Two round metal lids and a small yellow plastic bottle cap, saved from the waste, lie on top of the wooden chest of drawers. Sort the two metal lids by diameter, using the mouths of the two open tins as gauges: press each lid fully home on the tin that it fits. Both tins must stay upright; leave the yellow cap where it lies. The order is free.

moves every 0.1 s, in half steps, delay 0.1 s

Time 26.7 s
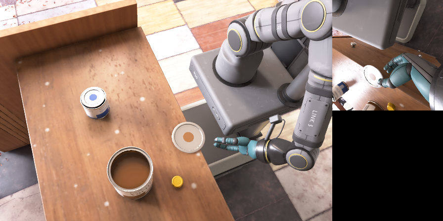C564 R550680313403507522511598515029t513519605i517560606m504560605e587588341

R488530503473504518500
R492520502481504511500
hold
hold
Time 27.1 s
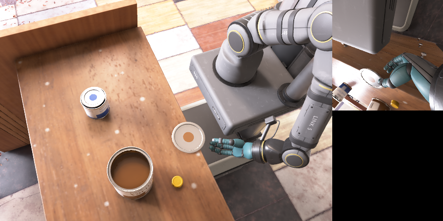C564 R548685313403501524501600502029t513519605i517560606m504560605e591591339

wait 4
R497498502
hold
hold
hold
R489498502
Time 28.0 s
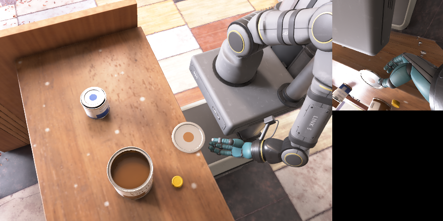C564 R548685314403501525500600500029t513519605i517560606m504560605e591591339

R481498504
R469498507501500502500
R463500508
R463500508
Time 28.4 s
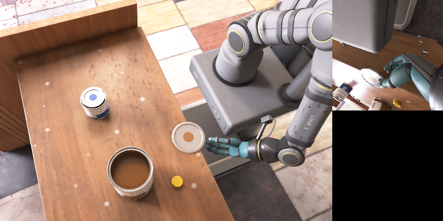C564 R545685314403500525500600500029t513519605i517560606m504560605e590591339

R467500508
hold
R488498503
hold
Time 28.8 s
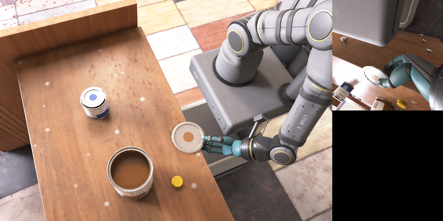C564 R541685315403500525500600500029t513519605i517560606m504560605e589590339

Rt500503500i500496500m500497500
Rt500505500i500494500m500495500
Rt500505500i500494500m500495500
R498500501t500505500i500494500m500495500
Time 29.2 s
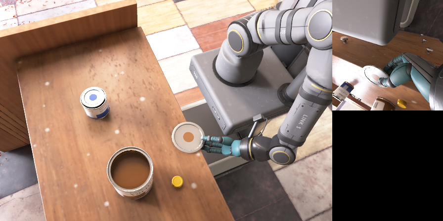C564 R541685315403500525500600500020t513523605i517555606m504555605e589590339

Rt500504500i500494500m500495500
Rt500505500i500494500m500495500
Rt500505500i500493500m500495500
Rt499505500i500493500m500495500
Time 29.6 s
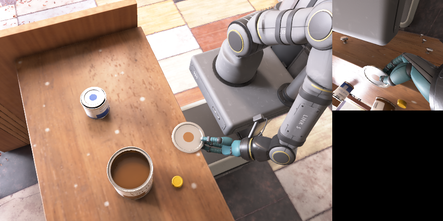C564 R541685315403500524500600500008t513528605i517547606m504549606e589590339

Rt499505500m500494500
Rt500505500i500496499m500494500
Rt500503499i500496499m500499499
Rt501508497i500493497m500499498
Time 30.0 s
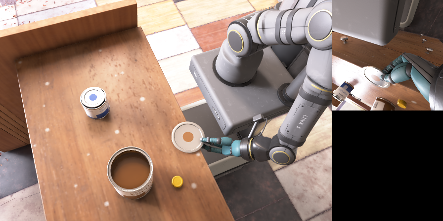C564 R541685315403500524500600500001t513531605i518544606m504544606e589590339

Rt502513495i499490496m500498498
Rt502514494i499490496m500497498
Rt502514495i499490496m500496498
Ri499489496
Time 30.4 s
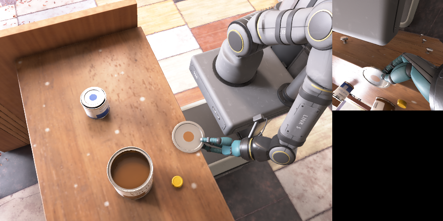C564 R541685315403500524500600500000t513532604i519543606m504545605e589590339

hold
hold
hold
R498496501
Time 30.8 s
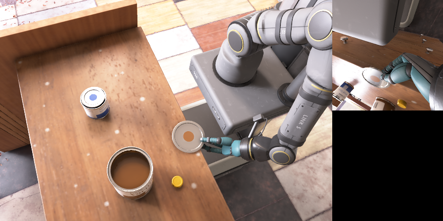C564 R541685315403500525500600500000t513531605i519542605m503544605e589590339

R498490501
R495474499
R491456493500498500500
R483432487499498498500
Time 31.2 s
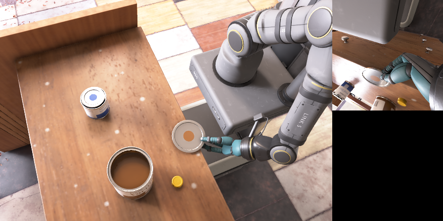C564 R540682315403500524500600500000t513531605i519541605m503544605e588588340

R475410477
R467394468498498497500
R461388461496498498500
R451394452496496498500
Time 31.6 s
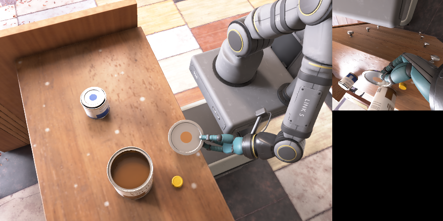C564 R537669311403501523501600499000t512531605i519541605m503545605e583583347

R440404442t504515494
R430418432497496499500
R422432423
R418450416496496498500e494518462
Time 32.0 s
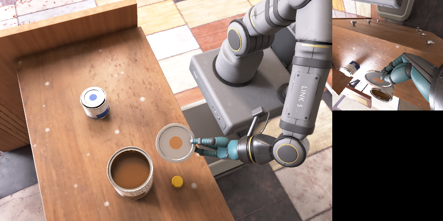C564 R526653300402503521503600497000t512531604i519541605m503545605e577580351

R414468413
R420490419496496498500
R428508429
R449516449
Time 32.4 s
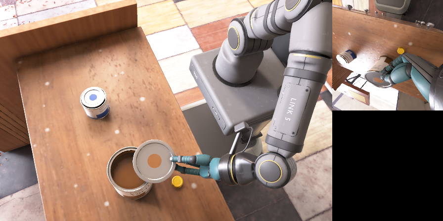C564 R513650287402505520504600496000t512531604i519541605m503545605e575584343

R467516468
R485512486t505515495
hold
hold
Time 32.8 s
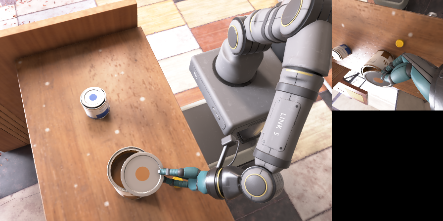C564 R509652283402505520504600496000t512531605i519541605m503545605e575587338

hold
hold
R500502504491500501500
R502506511485500502500
R502512515478500502500
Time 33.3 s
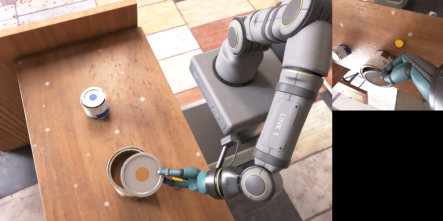C564 R509653284402505519504600492000t512531605i519541605m503545605e575586339

R501516518476500503500t505516494i497490496m500497499
R499514514480500502500
R498512508t504512496i499493497m500498499
Rt502504499i501497499m500499500
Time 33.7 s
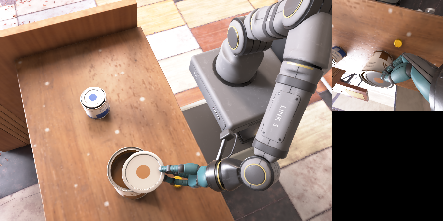C564 R510655286402505519502598482000t512531605i517542605m503544605e575585342

Rt500499500i501500500m500501500
Rt500499500i501502501m500502500
R499500503t501499500i501503501m500503500
Rt501499500i501503501m500503500
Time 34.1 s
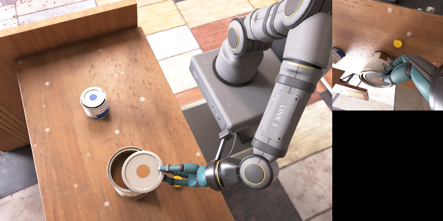C564 R510655286402505519502598481004t512529605i519543606m503547605e575585342

Rt501495500i500507501m500506500
Rt500494499i499511499m500507500
Rt500496499i499510499
Rt500499500
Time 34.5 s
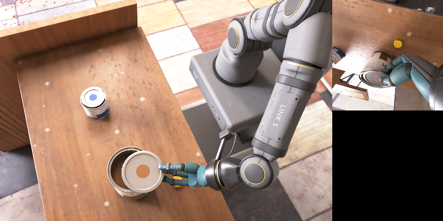C564 R510656286402505519502598481014t512524604i518549606m503553605e575585342

hold
hold
hold
R503498501
R509498499
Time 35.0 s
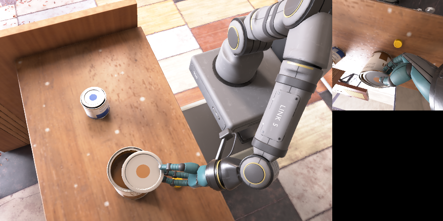C564 R510656286402505519502598481018t512524605i518555605m503554605e575585342

R520498498499502498500
R527494495496504498500
R526488494490508492500
R522478494483514487500
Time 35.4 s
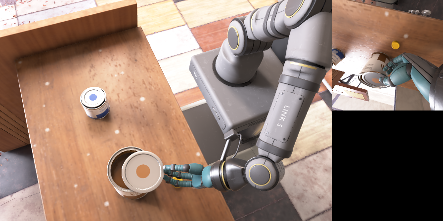C564 R514655285402507520503598479018t512524605i518555605m503554605e576584342

R514470496476522479500
R508464498472526477500
R503460498469528474500
R501460497468528473500
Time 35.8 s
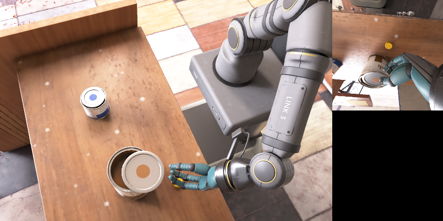C564 R516651285406519529509594467018t512524605i518555605m503554605e575583345

R499460498468528473500
R495462499468530473500t500498500i500502500m500502500
R486468499468530473500t500492500i500508500m500508500
R475472501468530473500t500487500i500513500m500513500
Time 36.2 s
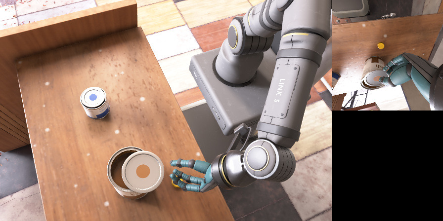C564 R516645284417541539516583447023t512522605i518557605m503557605e571580349

R468478500468528473500t500483500i500516500m500516500
R464480502466528474500t500485500i500514500m500515500
R462480502467528475500
R461482504469530474500
